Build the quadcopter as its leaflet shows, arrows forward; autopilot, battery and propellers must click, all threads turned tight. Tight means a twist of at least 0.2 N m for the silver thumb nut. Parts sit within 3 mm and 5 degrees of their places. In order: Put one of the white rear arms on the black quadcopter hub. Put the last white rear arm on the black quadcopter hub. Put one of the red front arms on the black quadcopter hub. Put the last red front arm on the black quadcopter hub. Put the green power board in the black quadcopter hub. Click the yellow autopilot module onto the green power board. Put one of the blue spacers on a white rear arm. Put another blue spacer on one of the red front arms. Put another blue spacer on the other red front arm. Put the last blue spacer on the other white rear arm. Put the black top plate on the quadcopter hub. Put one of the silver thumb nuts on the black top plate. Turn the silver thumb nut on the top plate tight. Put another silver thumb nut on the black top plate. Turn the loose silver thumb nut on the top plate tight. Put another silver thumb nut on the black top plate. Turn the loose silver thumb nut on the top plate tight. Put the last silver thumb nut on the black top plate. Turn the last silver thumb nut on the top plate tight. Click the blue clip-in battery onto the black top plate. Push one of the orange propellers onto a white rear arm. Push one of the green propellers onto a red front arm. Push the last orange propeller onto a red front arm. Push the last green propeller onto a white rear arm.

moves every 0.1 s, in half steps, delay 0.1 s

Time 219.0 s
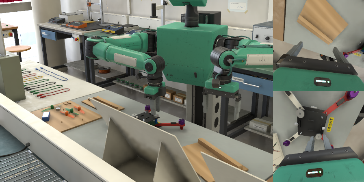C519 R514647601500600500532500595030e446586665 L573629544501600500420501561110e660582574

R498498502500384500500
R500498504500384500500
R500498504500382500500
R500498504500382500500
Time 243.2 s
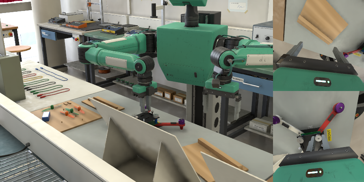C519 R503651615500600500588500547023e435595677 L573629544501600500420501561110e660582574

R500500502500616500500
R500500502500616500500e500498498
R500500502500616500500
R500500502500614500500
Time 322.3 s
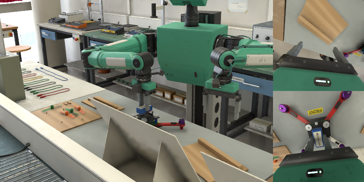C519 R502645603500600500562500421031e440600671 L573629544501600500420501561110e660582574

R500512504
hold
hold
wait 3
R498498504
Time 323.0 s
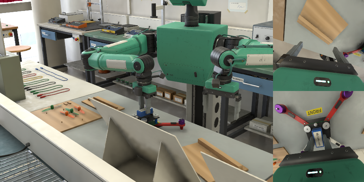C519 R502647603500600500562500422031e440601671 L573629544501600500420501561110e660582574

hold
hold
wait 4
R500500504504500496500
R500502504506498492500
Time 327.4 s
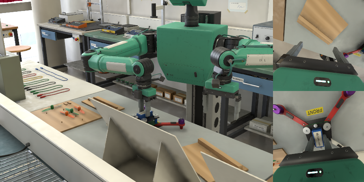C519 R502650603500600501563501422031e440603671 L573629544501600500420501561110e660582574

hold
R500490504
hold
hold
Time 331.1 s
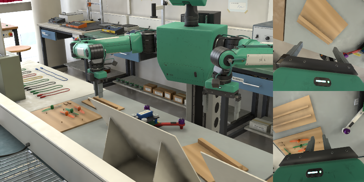C519 R439640645500600500556500417028e416600732 L573629544501600500420501561110e660582574

R407508565500504502500
R415520559500504502500
R426534551
R444546538502502500500
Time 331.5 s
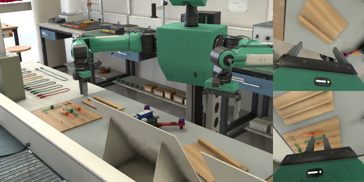C519 R423645657500600500554500416028e416600749 L573629544501600500420501561110e660583574

R462550526
R482546514
R494536508
R500520504
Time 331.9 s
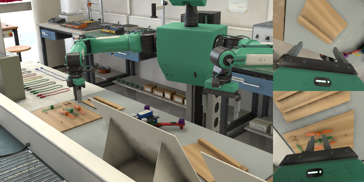C519 R418655660500600501554500416028e417602753 L573629544501600500420501561110e660583574

R502510502
hold
hold
hold
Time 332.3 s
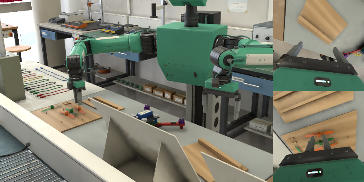C519 R418656660500600501554501416028e417603753 L573629544501600500420501561110e660583574

hold
hold
R502498500
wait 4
R502500500
R502506500
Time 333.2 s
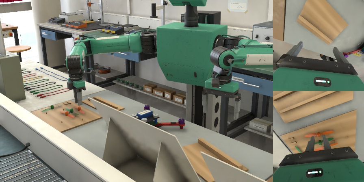C519 R418656660500600501554501416028e417603753 L573629544501600500420501561110e660583574

R502516502
R502524502498502500500
R502528502
R502522502500500500500
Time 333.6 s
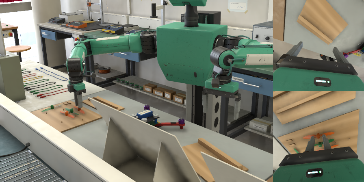C519 R418661660500600500553500415028e417604753 L573629544501600500420501561110e660583574

R500510500
R500504500
R502500502500500500472
hold
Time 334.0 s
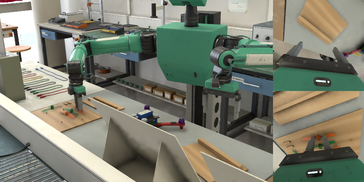C519 R418663660500600500553500415024e417605753 L573629544501600500420501561110e660583574

hold
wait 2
R500494502
R500488502
R502476500
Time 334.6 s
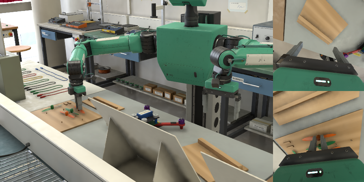C519 R418663660500600500553500415015e417605753 L573629544501600500420501561110e660583574

R506460496500498500500
R516444484500492500500e496484476
R526434472500486500500e494480464
R540434456500476500500e493484442
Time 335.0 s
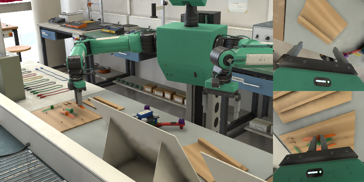C519 R420653657500600500556500417015e416601749 L573629544501600500420501561110e660582574

R553440440500468500500e493486424
R563452423500462500500
R571468415500458500500
R575482411500456500500
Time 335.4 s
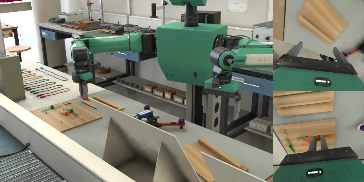C519 R432642643500600500576500434015e416599730 L573629544501600500420501561110e660582574

R577492411498454500500
R577496411498454500500
R573498413498456500500
R567502421498460500500
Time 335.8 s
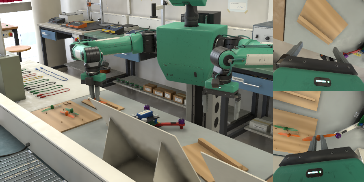C519 R448640622500600501593500464015e420599707 L573629544501600500420501561110e660582574

R559508433498464500500
R546520450500472500500
R530530466500482500500
R516536482498490500500
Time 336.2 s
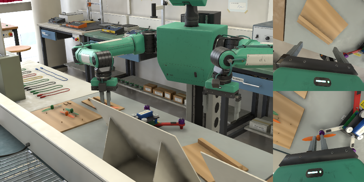C519 R461644608500600501599500489015e426601693 L573629544501600500420501561110e660582574

R508534494e504510494
R502524500e502508498
R500510502e502508498
Re502502496
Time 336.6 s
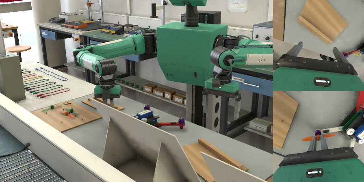C519 R462650606500600500600500491015e426603692 L573629544501600500420501561110e660582574

hold
hold
hold
hold
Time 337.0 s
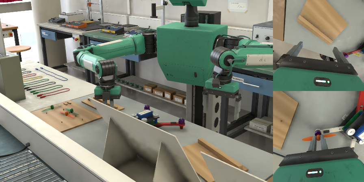C519 R462650606500600500600500491015e426603692 L573629544501600500420501561110e660582574

hold
R498500504
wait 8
R500502504500498500500
R500504504
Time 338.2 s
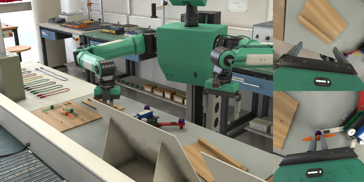C519 R461651607500600500600500491015e426603692 L573629544501600500420501561110e660582574

R500508504
R500510502
R500510502
R500508504
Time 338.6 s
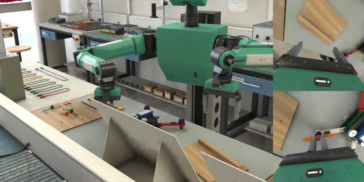C519 R461653607500600500600500491015e426604692 L573629544501600500420501561110e660582574

R500506504
hold
hold
R500506502
R500512502
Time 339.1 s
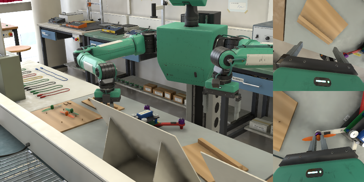C519 R461654607500600500600500491015e426604692 L573629544501600500420501561110e660582574

R500516502
R500522502
R498524502
R500526504
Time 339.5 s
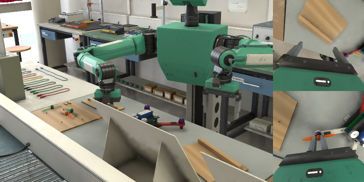C519 R461654607500600500600500491015e426605692 L573629544501600500420501561110e660582574

hold
R500524504
R500518504
R500510504
R500502504
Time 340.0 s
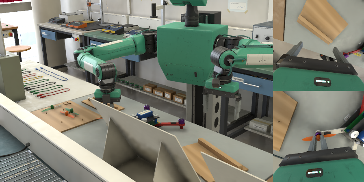C519 R461654607500600500600500491015e426605692 L573629544501600500420501561110e660583574

R500496504
R500492504
R500488502
R500488502
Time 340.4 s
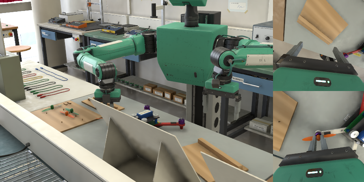C519 R461653607499600500600501491015e426604692 L573629544501600500420501561110e660583574

hold
hold
hold
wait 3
R500500504
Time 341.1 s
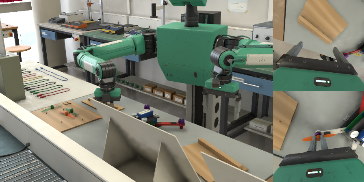C519 R461653607499600500600501491015e426604692 L573629544501600500420501561110e660582574

R500506504
R500506504
R500504502
hold
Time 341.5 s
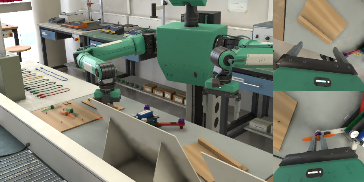C519 R461654607500600500600500491015e426605693 L573629544501600500420501561110e660582574

R500502502500500500510
hold
hold
hold
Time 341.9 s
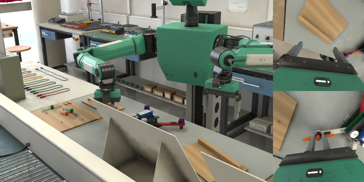C519 R461654607500600500600500491024e426605693 L573629544501600500420501561110e660582574

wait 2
R500496504
R500490504
R496474506500502500500
R492460510500504500500
R480454520500508500500
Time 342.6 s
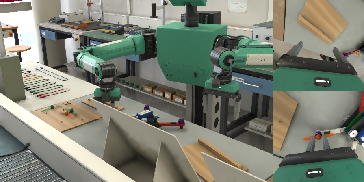C519 R461649607500600500600500490025e426602693 L573629544501600500420501561110e660582574

R464458534500514500503
R446472550500522500500
R433486563500528500500
R423494573500532500500
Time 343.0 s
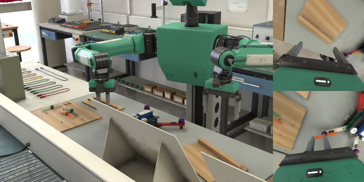C519 R450643617500600500597500475028e421600705 L573629544501600500420501561110e660582574

R417496579500534500500
R413498581500536500500
R413500581500536500500
R413500581500536500500
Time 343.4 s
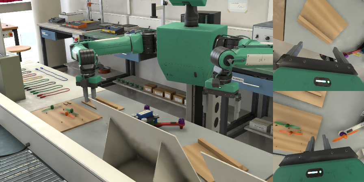C519 R433643632500600500588500453028e416600726 L573629544501600500420501561110e660582574

R417502579500536500500
R425512573502532500500e499496572
R435522563502528500500
R450534546500522502500
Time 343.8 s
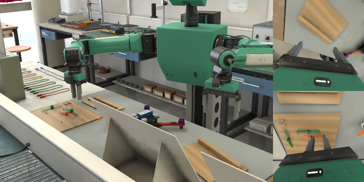C519 R416645649500600500573500432028e416600743 L573629544501600500420501561110e660582574

R466544532500514502500
R482544518500508500500
R494536508
R498522504
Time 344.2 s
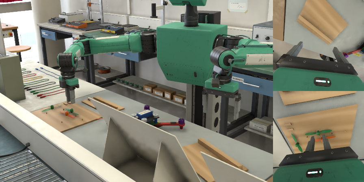C519 R409654655500600500566500425028e416602748 L573629544501600500420501561110e660582574

R500510502
hold
hold
hold
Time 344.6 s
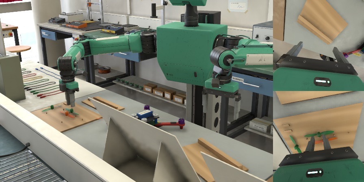C519 R409656655500600500566500425028e416603748 L573629544501600500420501561110e660582574

hold
hold
R504498500
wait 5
R502506500
R502516500
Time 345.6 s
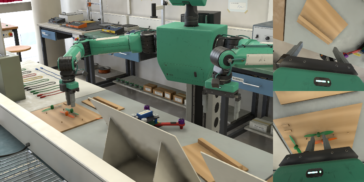C519 R409656655500600500566500425028e416603748 L573629544501600500420501561110e660582574

R502524502
R502528502
R500522502
R500512502
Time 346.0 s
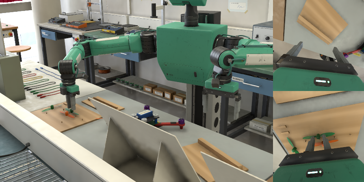C519 R410662655500600500566500425028e417605747 L573629544501600500420501561110e660582574

hold
R502498502500500500472
hold
hold
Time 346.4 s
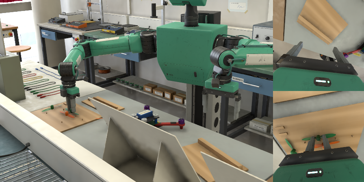C519 R410663655500600500566500425015e417605748 L573629544501600500420501561110e660582574

hold
hold
R500494500
R502488500
R504474502
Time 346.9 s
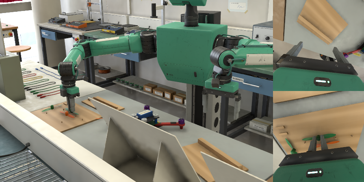C519 R410662655500600500566500425015e416605747 L573629544501600500420501561110e660582574

R508460502500502502500
R522444500500506500500
R540434498500508500500
R562432495500514500500e498480484
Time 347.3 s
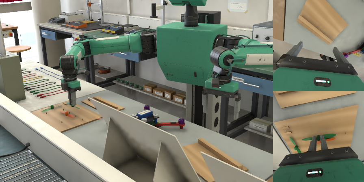C519 R414651654500600500563500423015e416602747 L573629544501600500420501561110e660582574

R584438493500520500500e496478476
R602454489500524498500
R614470489502528498500
R618482489502528498500
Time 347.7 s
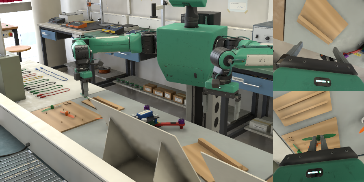C519 R435641651499600500549500413015e415599741 L573629544501600500420501561110e660583574

R620494491500528500500
R620498489500530500500
R622498489500530498500
R622498489500528498500
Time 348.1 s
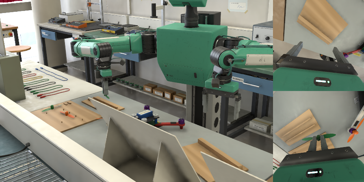C519 R465640648499600500526500403015e416599728 L573629544501600500420501561110e660583574

R620500489500528498500
R618500489500528498500e519498406
R616500491500528498500e525494404
R608502491500526500500
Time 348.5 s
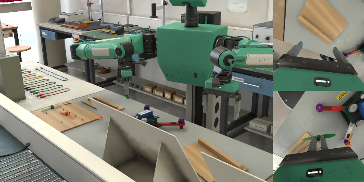C519 R487640645499600500507500400015e420599707 L573629544501600500420501561110e660582574

R594508493500524500500
R572518495500518498500
R550530498500512498500
R528536500
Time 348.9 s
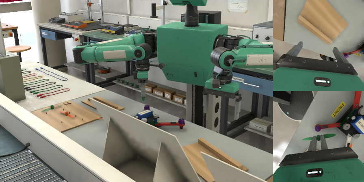C519 R505646643499600500493500400015e426601692 L573629544501600500420501561110e660582574

R512534502498502500500
R502522502498502500500
R500512504
hold
